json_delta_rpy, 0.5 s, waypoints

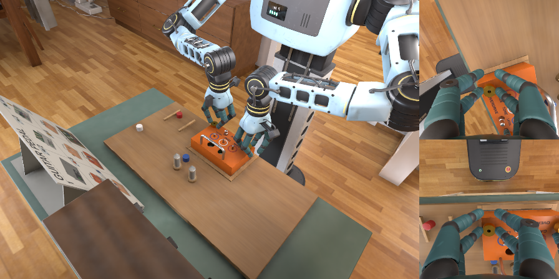R 342 -49 87, -8 0 -100, 2 100 0, 16, tips 19 -16 131, 19 16 131, -19 18 131, -19 -18 132. L 366 107 87, 3 8 -100, 94 -35 0, 16, tips 19 16 131, 19 -16 131, -19 -18 132, -19 19 132. Base. Camera 875 367 665, -54 -46 -71, -68 73 5

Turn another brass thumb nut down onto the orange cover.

{"right": {"position": {"x": 2.9, "y": 9.7, "z": -0.4}, "rotation": {"roll": -0.2, "pitch": 0.1, "yaw": -33.6}, "grip": 0.30, "thumb": {"thumb_x": 0.0, "thumb_y": -9.0, "thumb_z": 0.0}, "index": {"index_x": 0.0, "index_y": 9.0, "index_z": 0.0}, "middle": {"middle_x": 0.0, "middle_y": 6.3, "middle_z": -1.2}, "ring": {"ring_x": 0.0, "ring_y": -5.9, "ring_z": -1.7}}, "left": {"position": {"x": 8.2, "y": -5.2, "z": 0.1}, "rotation": {"roll": 0.3, "pitch": -0.2, "yaw": -33.6}, "grip": 0.30, "thumb": {"thumb_x": 0.0, "thumb_y": 9.0, "thumb_z": 0.0}, "index": {"index_x": 0.0, "index_y": -9.0, "index_z": 0.0}, "middle": {"middle_x": 0.0, "middle_y": -6.7, "middle_z": -1.4}, "ring": {"ring_x": 0.0, "ring_y": 4.8, "ring_z": -1.7}}, "base": {"forward": -0.1, "left": 0.2, "turn_left": 0.0}}
